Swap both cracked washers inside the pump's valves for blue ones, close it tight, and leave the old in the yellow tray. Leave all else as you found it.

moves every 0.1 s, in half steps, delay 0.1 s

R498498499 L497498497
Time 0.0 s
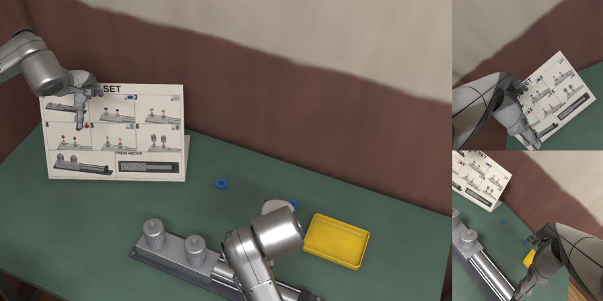C550 R523740390500600500515500599104t509490633i525612635m507613635r489613631e532747300 L413728478500600500485500401104t509510633i525388635m506387635r489387631e328698424

R498494499 L497494497
R497484497e500486500 L498484499e504490501
R497470497e500472500 L498472499e504476501
R497460497e500462500 L497460497e504464501
R497450497e501454502 L497450497e506458500
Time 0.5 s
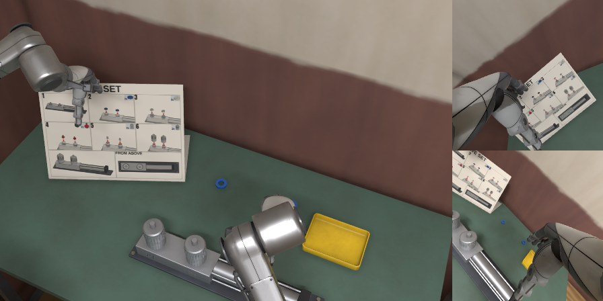C550 R523736390500600500515500599104t509490633i525612635m507613635r489613631e532744300 L413723478500600500485500401104t509510633i525388635m506387635r489387631e328695424

R498444499e501448502 L497444497e508454498
R498452499e501452502 L497452497e508458498
R498458499e501458502 L498458499e506464500
R498458499e500458500 L498460499e505464503
R498458499e500458500 L498460499e505462503
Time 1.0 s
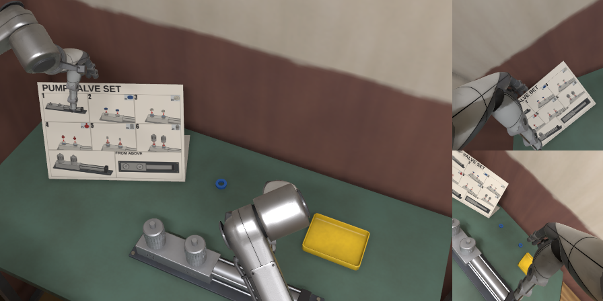C550 R523723390500600500515500599104t509490633i525612635m507613635r489613631e532732300 L413710478500600500485500401104t509510633i525388635m506387635r489387631e329682424

R497454497e500456500 L497454497e504460501
R497454497e500456500 L497454497e504458501
R497456497e500456500 L497456497e504458501
R497454497e500454500 L498456499e504458501
R498452499e500454500 L498454499e506458500
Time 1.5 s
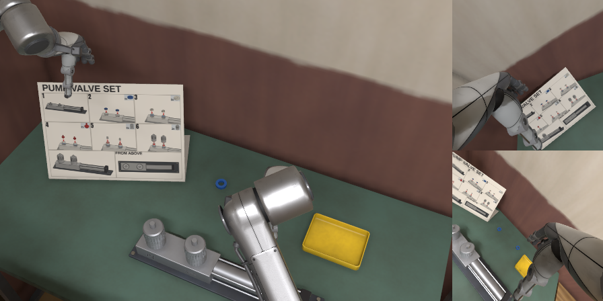C550 R523711390500600500515500599104t509490633i525612635m507613635r489613631e532720300 L413698478500600500485500401104t509510633i525388635m506387635r489387631e329671424

R498454499e500456500 L497456497e504460501
R497462497e499462498 L497462497e503464503
R497474497e499470498 L495474497e501472504
R498488499 L497488497
L498496499
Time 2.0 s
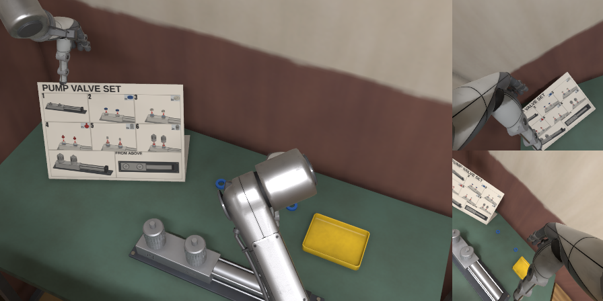C550 R523702390500600500515500599104t509490633i525612635m507613635r489613631e532709300 L413689478500600500485500401104t509510633i525388635m506387635r489387631e328660424

R498496499
hold
hold
hold
hold
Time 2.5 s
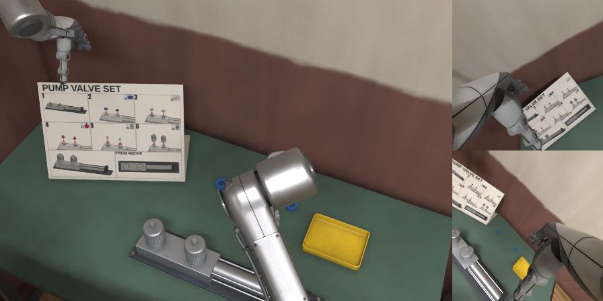C550 R523702390500600500515500599104t509490633i525612635m507613635r489613631e532709300 L413689478500600500485500401104t509510633i525388635m506387635r489387631e328659424

Rr499483501
Rr499454491
Ri501500500r500434460
Rr501451443
Rr502479453
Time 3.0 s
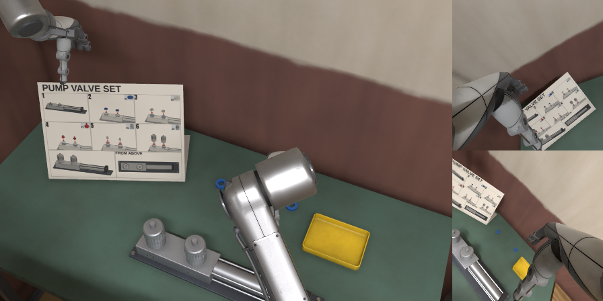C550 R523702390500600500515500599104t509490633i525612635m507613635r488552607e532709300 L413689478500600500485500401104t509510633i525388635m506387635r489387631e328659424

Rr501498478
Rr501501493
hold
R496500499r500500499
R491506505498502501500
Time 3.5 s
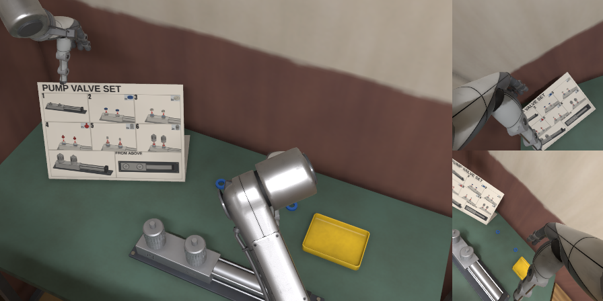C550 R523702390500600500515500599104t509490633i526612635m507613635r490544571e532709300 L413689478500600500485500401104t509510633i525388635m506387635r489387631e328659424

R485516513496502501500e503502512
R479526521497502503500e504506520
R471538529495504504500e504506522
R464548534491506505500e505504530
R456552536491506505500e504502536
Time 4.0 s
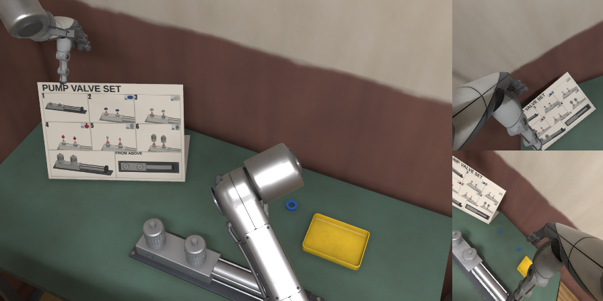C550 R518710396497600495518506598104t509490633i526612635m507613635r489543571e533709303 L413689478500600500485500401104t509510633i525388635m506387635r489387631e328659424

R449560538491506505500e504504536
R442564536490508503500e504506541 Le507504502
R439568533490508503500e502506543 Le507504504
R436570529490506503500e500502542
R436568523492506502500e500502542
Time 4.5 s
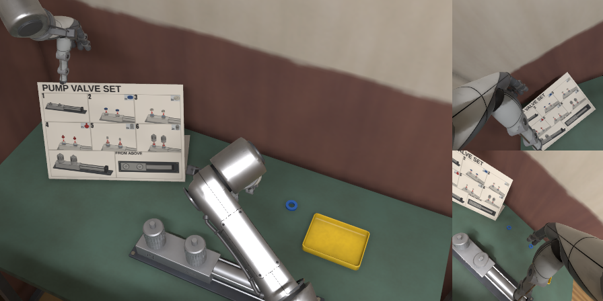C550 R504728406493599484524517596104t509490633i526612635m507613635r489543571e534710314 L413689478500600500485500401104t509510633i525388635m506387635r489387631e328660424

R436566517492506502500e500502542
R438562510492506502500e499500540
R445556504494504502500e498502536
R449550498494504502500e500498529
R457544496494504502500e500498527 L497498497
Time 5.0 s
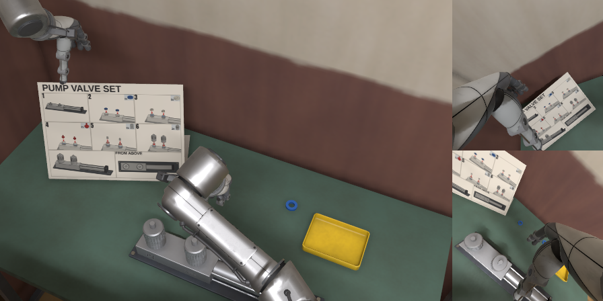C550 R488745410491597476529525592104t509490633i526612635m507613635r489543571e534709324 L413689478500600500485500401104t509510633i525388635m506387635r489387631e328660424

R465534494496504501500e498498521
R471526492496502501500e499498517
R479518494498502501500e498496513
R488510495e498498507
R495502497500500500500
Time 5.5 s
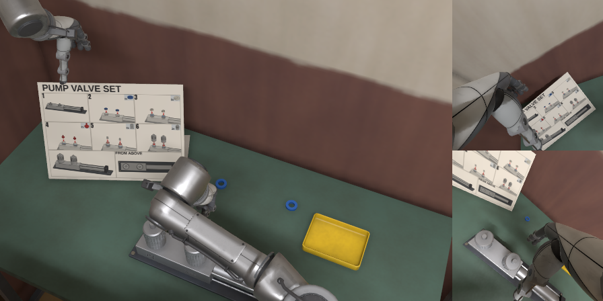C550 R480754409490596472531529590104t509490633i526612635m507613635r489543571e533707329 L413689478500600500485500401104t509510633i525388635m506387635r489387631e328659424

hold
hold
R497498497
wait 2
R497496497
R494496495
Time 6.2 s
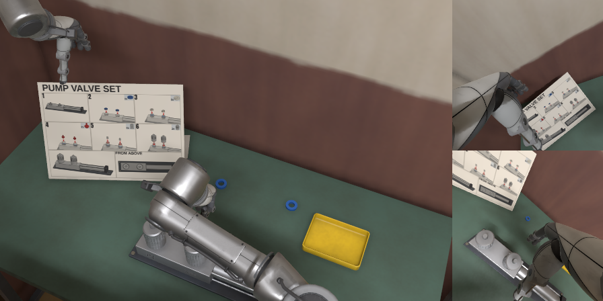C550 R480754408490596472531529590104t509490633i526612635m507613635r489543571e533706329 L413689478500600500485500401104t509510633i525388635m506387635r489387631e328660424

hold
hold
hold
R499508498t501505501i500496501m500497500
R499520498t501508501i500493501m500493500
R498532499t502511500i500491500m500490500
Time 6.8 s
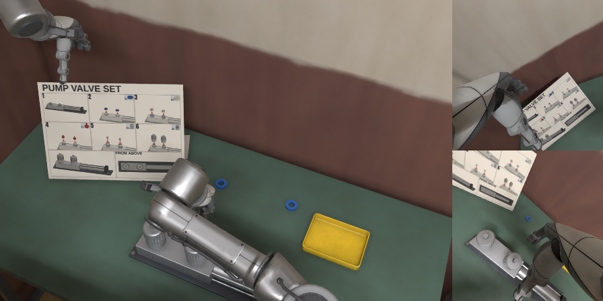C550 R480755408490596472531529590104t509491633i526611635m507612635r489543571e533707329 L413689478500600500485500401104t509510633i525388635m506387635r489387631e328660424

R498536499t502510500i500490500m500490500
R498530499t499500500i500501500m500499500
R497522497t500512501i500494501m500492500r500500499
R497510497t500502500i500500499m500498500r500500501
Rm500495500r500500501
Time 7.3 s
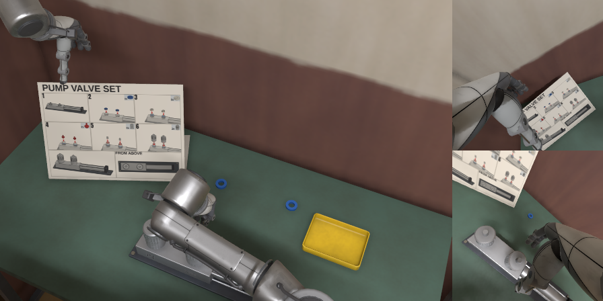C550 R480763408490596472531529590083t511502634i526602636m506602635r489543571e533712329 L413689478500600500485500401104t509510633i525388635m506387635r489387631e328660424

Rt500497499i500500499
Rt500508500i500496501m500494500r500500499
Rt501524499i499488501m500488499r500500497
Rt500502500i500498500m500499500r500500499
Rt499491499i500502499m500505500r500500501
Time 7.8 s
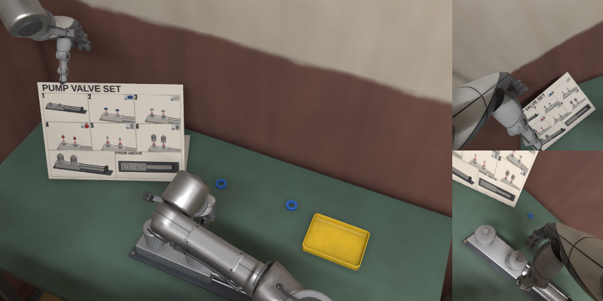C550 R480764408490596472531529590063t513514634i525595636m506592635r489543571e533712329 L413689478500600500485500401104t509510633i525388635m506387635r489387631e328660424

hold
hold
R498506499t500503500i500498500m500498500
R499516498i500494500m500495500
R499528498
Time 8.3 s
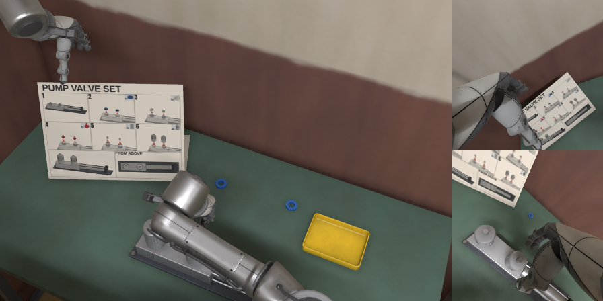C550 R480764408490596472531529590074t511506633i526596635m506596635r489543571e533713329 L413689478500600500485500401104t509510633i525388635m506387635r489387631e328660424

R498536499t501510500i500496500m500496500r500500499
R498544499t500501500i500499500m500499500r499500500
R498546499r499500500
R497542497r500500501
R498536499r501500500
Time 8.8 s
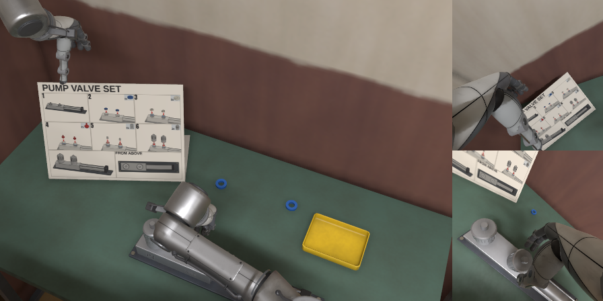C550 R480775408490596472531530590062t512512634i525591635m506591635r489543571e533720329 L413689478500600500485500401104t509510633i525388635m506387635r489387631e329660424

R499526498
R497514497
R497506497
hold
hold
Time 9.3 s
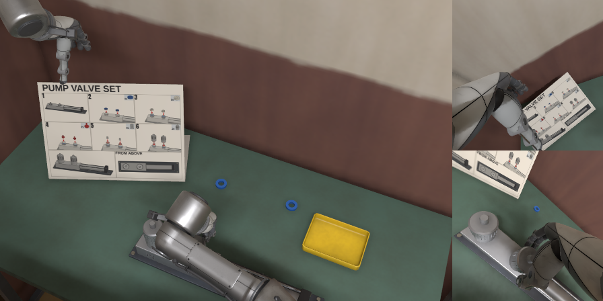C550 R480782408490596472531529590064t512511634i525591635m506591635r490543571e532725328 L413689478500600500485500401104t509510633i525388635m506387635r489387631e328660424

hold
Rt501504500i500496500m500497500
Rt501505500i500495500m500495500
Rt501505500i500495500
Rt501504500i500495500m500495500
Rt501504500i500495500m500495500
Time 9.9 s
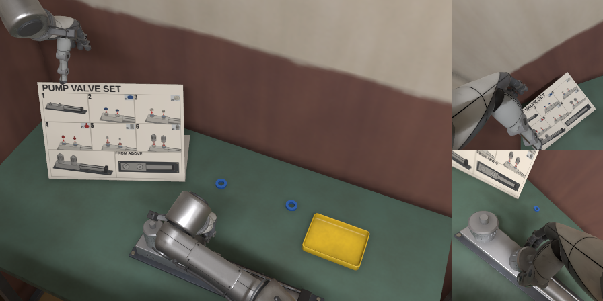C550 R480782408490596472531529590054t513516634i525586635m506587635r490543571e532725328 L413689478500600500485500401104t509510633i525388635m506387635r489387631e328660424

Rt500499500i500500501m500495500
Rt500507500i500497500
Rt502524496i499488498m500490497r500500497
Rt504540488i498479495m500482494
Rt504544486i498477495m500479493r500500497
R498498499500496500500t505544484i498475494m500477492r500500497
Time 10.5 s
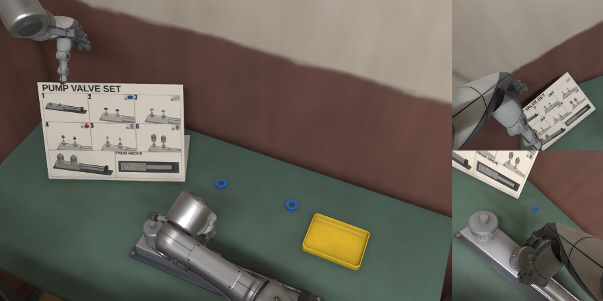C550 R480782408490596473531529591048t513519634i526583635m506583635r490543569e532725328 L413689478500600500485500401104t509510633i525388635m506387635r489387631e328660424

R498496499498486501500t504544485r500500497
R496496499498470501500t504544485r500500497
R494498502498450501500t504543485i497475494r500500497
R494496500498426501500t504544484r500501497
R493496498496404501500t504544484r500501497
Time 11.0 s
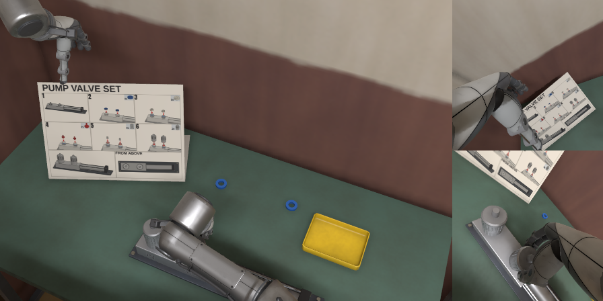C550 R480782408500596472504528596047t513520634i526583635m507583635r490544564e533722327 L413689478500600500485500401104t509510633i525388635m506387635r489387631e329660424

R493498498496390501500t504543485m499476492
R493498496498386501500t504544484r500501498
R494496493498386499500t504544484
R494498493498388499500t504544484m500477492r499502499
R496498493498388499500t504543485
